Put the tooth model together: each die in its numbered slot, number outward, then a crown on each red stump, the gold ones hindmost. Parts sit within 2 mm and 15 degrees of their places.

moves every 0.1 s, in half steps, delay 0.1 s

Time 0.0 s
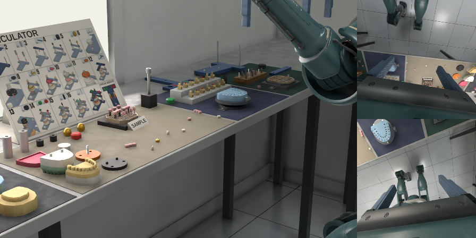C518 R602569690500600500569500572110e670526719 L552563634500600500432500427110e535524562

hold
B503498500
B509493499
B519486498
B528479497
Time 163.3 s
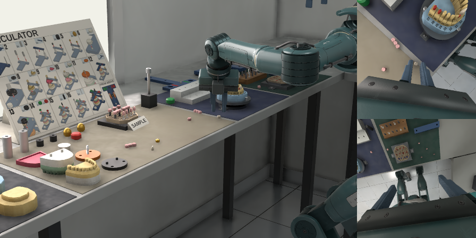C518 R618569765500600500561500580110e682527802 L530634670504594534599500489019e571579590

L499522506
L500512504
hold
hold
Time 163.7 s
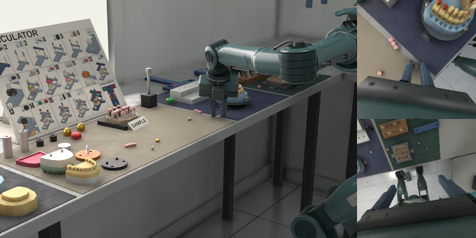C518 R618569765500600500561500580110e682527802 L530637671504594534599500490019e570579591

L500500500500500500490
hold
hold
hold
hold
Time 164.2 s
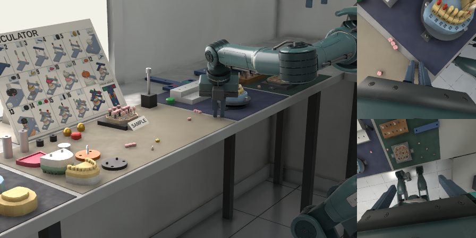C518 R618569765500600500561500580110e682527802 L530637671504594534599500490010e570579591

hold
L500480500
L502462502500498500500
L503458510500488500500
L504466516500476500500
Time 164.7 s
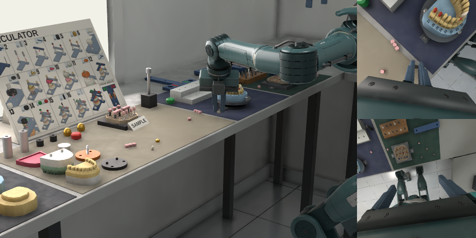C518 R618569765500600500561500580110e682527802 L530632672503594534600500491010e570579590

L506472523500468500500
L508476527500464500500
L507478531500460500500
L507476531500460500500
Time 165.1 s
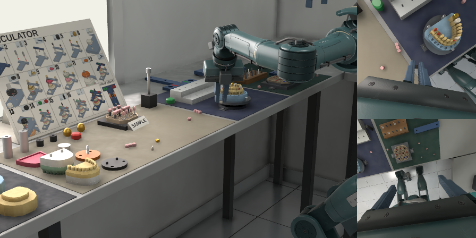C518 R618569765500600500561500580110e682527802 L532627677495594534599500515010e569578591

L507476529500460498500
L507476529500462498500
L507478529498460500500
L509478529498460500500e477472528
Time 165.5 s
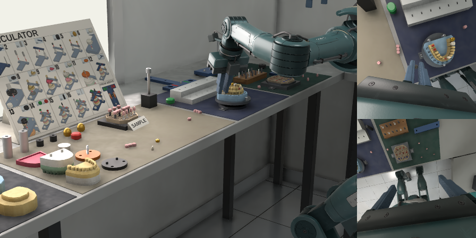C518 R618569765500600500561500580110e682527802 L533622683486594531591500542010e566575594

L509476529500460500500
L508474527500460500500
L510478527500460498500
L510478527500460498500
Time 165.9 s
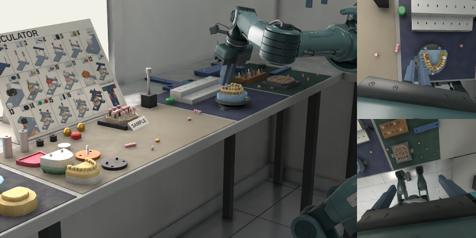C518 R618569765500600500561500580110e682527802 L535617689478594525575500566010e560569600

L508482525500460500500
L506488521500462500500
L506498521500466500500
L508508521500470498500
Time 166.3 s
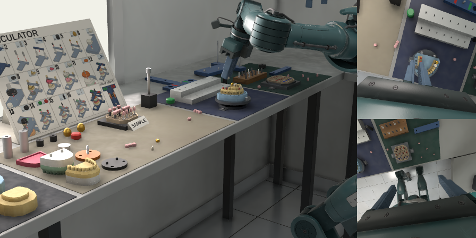C518 R618569765500600500561500580110e682527802 L536613694472594518554500584010e555563608

L506522517500482498500
L503530508e493496515
L502522502
L500508500
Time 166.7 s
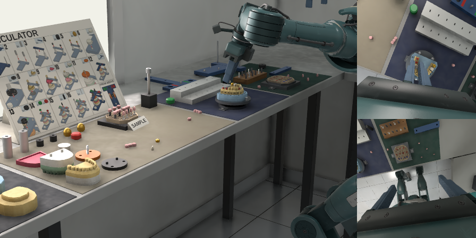C518 R618568765500600500561500580110e682526802 L537618696471595515544499590010e552561613

L500502500500500500500
hold
hold
L496502504
L491506505502498502500
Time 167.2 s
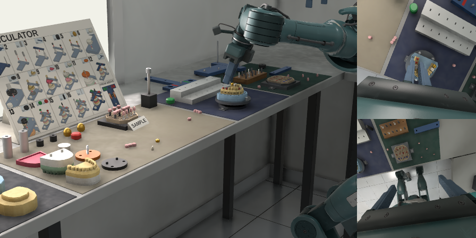C518 R618569765500600500561500580110e682526802 L537618696471595515544499590010e552561613

L491508505
L494508503500500500500
L496508504
L498508502
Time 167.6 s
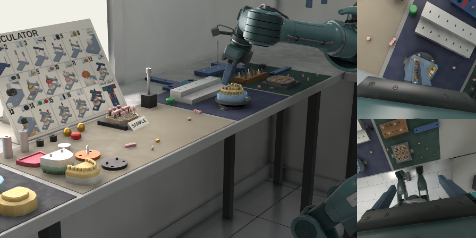C518 R618569765500600500561500580110e682526802 L536620697470594515544499590010e552561614

L500504500
hold
hold
L500500500
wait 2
L500502500
L500506500
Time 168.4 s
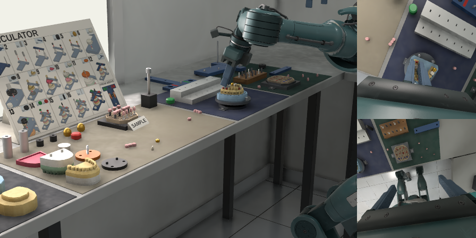C518 R618569765500600500561500580110e682526802 L536621698470594515544499590010e551561614

L500508500
L500508500
L500508500
hold
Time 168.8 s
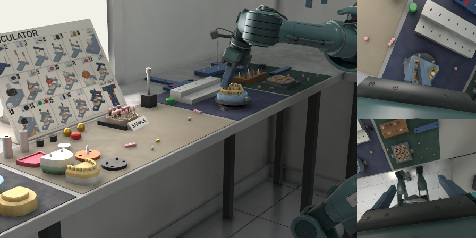C518 R618569765500600500561500580110e682526802 L536622698470594515544499590010e551562615

hold
hold
hold
hold
L500500500500500500506
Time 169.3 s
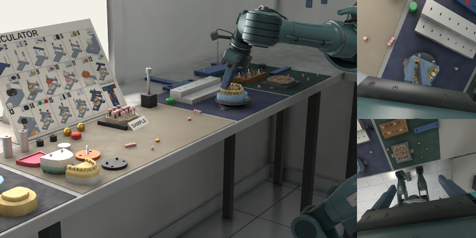C518 R618569765500600500561500580110e682526802 L536623698470594515544499590010e551562615

hold
hold
hold
L500496500500500500515
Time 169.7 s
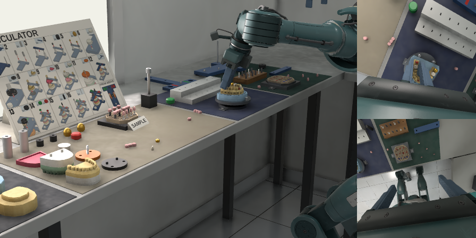C518 R618569765500600500561500580110e682526802 L536623698470594515544499590016e551562615

L500482498
L495468491
L481472468500506500500
L465484442500512500500
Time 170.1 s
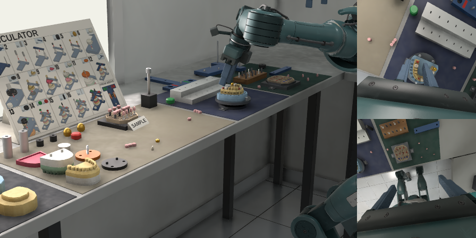C518 R618569765500600500561500580110e682526802 L535618696470594515544499590031e552561614

L455496423500514500500
L448500413500516500500
L444504410500518500500
L444504410500518502500
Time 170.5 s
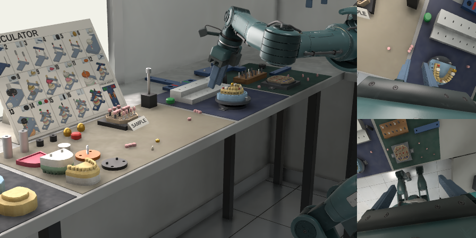C518 R618569765500600500561500580110e682526802 L525617680472594519554499584031e560570600

L446504409500518502500
L448504409500516500500
L446504411500516500500e536532475
L444504410500518502500e528532483
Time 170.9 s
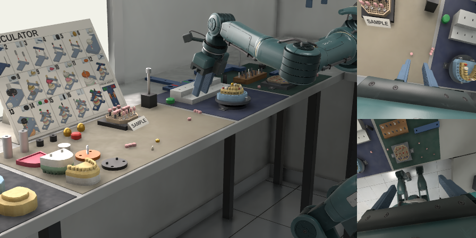C518 R618569765500600500561500580110e682526802 L514618661475594522563499577031e571578590

L446504411500518502500
L446504409500518502500
L446504411498518502500
L446504411498516502500
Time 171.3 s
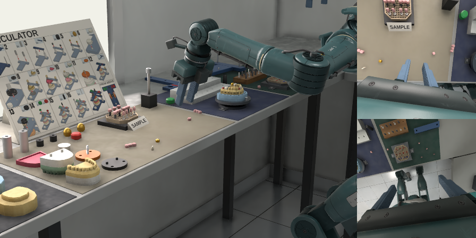C518 R618569765500600500561500580110e682527802 L502619642477594526573499568031e576583587

L446504413500516502500
L448506415500518500500
L455522427500516502500
L467538447498510502500
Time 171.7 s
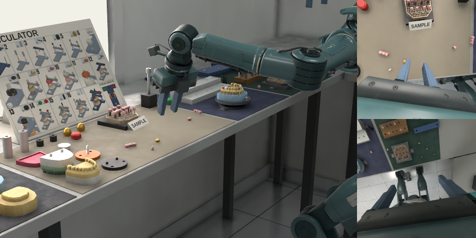C518 R618569765500600500561500580110e682527802 L491621623481594528581499559031e574581588

L481542470
L491536487
L498520498
L500508500500500500500
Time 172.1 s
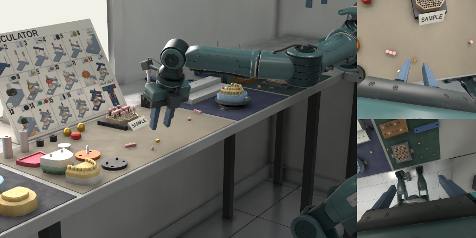C518 R618569765500600500561500580110e682527802 L488629618481594528583500556031e572580589

hold
L500500500
L500500500500500500488
L496510502
L491522505500498500500
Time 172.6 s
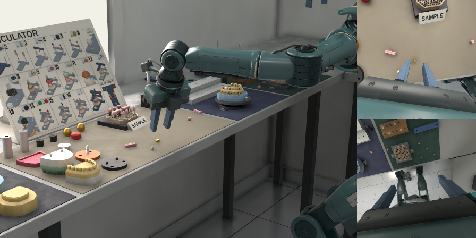C518 R618569765500600500561500580110e682527802 L488629618481594528583500556026e572580589

L489530507
L491532507500498500500
L493526505
L496522504
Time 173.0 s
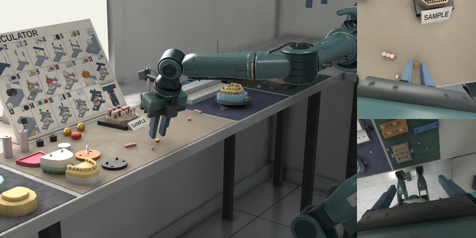C518 R618569765500600500561500580110e682527802 L486635619481594528582500557019e570579590

L498512502
hold
hold
L502500500500500500489
hold
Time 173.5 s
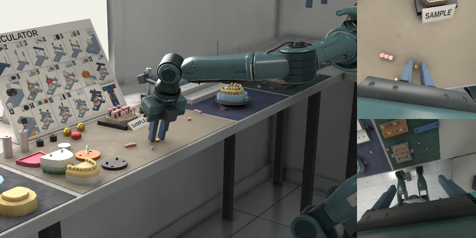C518 R618569765500600500561500580110e682527802 L486637620481594528582500557019e570579591

L500500500
hold
hold
hold
L500482500500500500496
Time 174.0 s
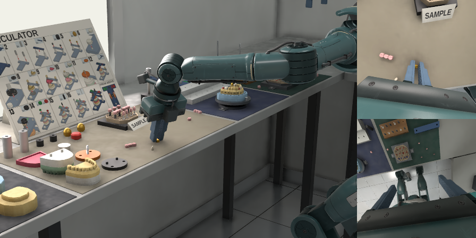C518 R618569765500600500561500580110e682527802 L486637620481594528582500557010e570579591

L502460502500500500508
L505436507
L512428517500498500500
L528438543500494500500
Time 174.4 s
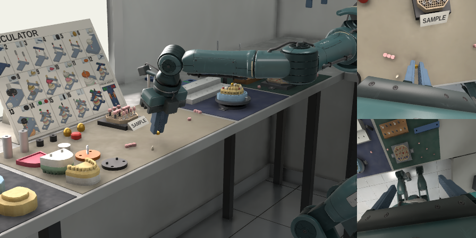C518 R618569765500600500561500580110e682527802 L486630620480594528582500558010e571579590

L542460568500488500500
L552480583500484500500
L558490590500484498500e508512497
L558494592500486498500e502510500
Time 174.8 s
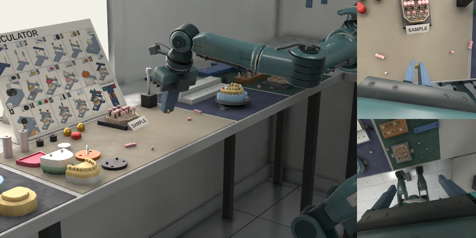C518 R618569765500600500561500580110e682527802 L494620633478594526577501564010e574580588

L558494592500486498500
L558496592500486498500
L558496592500484498500
L558496592500484498500
